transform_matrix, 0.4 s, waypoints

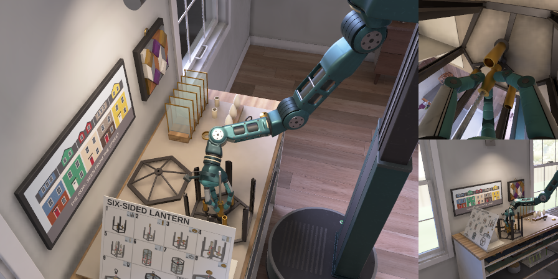R 425 336 922, -31 37 -88, -38 -89 -24, 20, tips 0 -16 153, 18 10 152, -17 10 153. Base. Camera 181 1146 2116, 22 -66 -71, -96 -29 -3
matrix: 0.871 -0.378 -0.314 0.425 -0.255 -0.894 0.367 0.336 -0.420 -0.240 -0.876 0.922; gripper: 0.020; thumb: 0.000 -0.016 0.153; index: 0.018 0.010 0.152; middle: -0.017 0.010 0.153
base: 0.000 0.000 0.000

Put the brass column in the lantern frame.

matrix: 0.870 -0.376 -0.318 0.424 -0.253 -0.895 0.367 0.337 -0.422 -0.239 -0.874 0.922; gripper: 0.028; thumb: 0.000 -0.020 0.153; index: 0.022 0.013 0.152; middle: -0.021 0.011 0.153
